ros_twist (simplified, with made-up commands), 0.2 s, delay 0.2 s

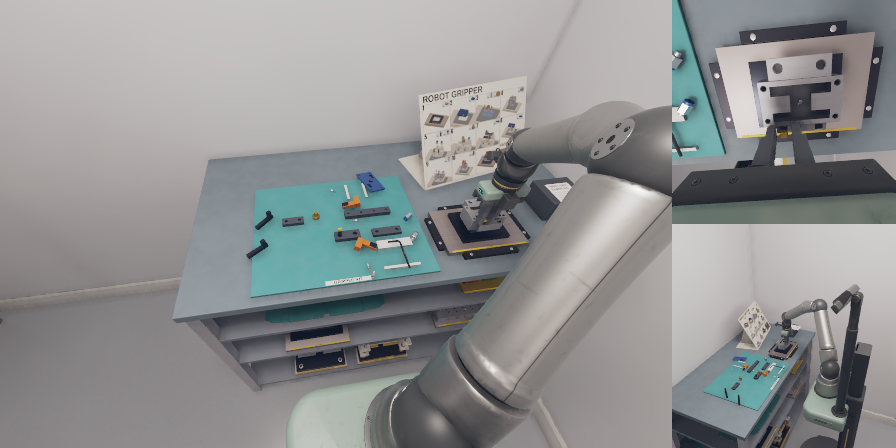R 459 -337 92, -1 1 -100, 0 -100 -1, 19. Base. Head -9 49. Camera 10 138 660, 65 -10 -75, -15 -99 0

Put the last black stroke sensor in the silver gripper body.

twist: {linear: {x: 0.000, y: 0.002, z: 0.050}, angular: {x: 0.00, y: 0.00, z: 0.00}}
gripper: {position: 0.024}
cmd_vel: {linear: {x: 0.000, y: 0.000}, angular: {z: 0.00}}
head: {pan: 0.00, tilt: 0.00}
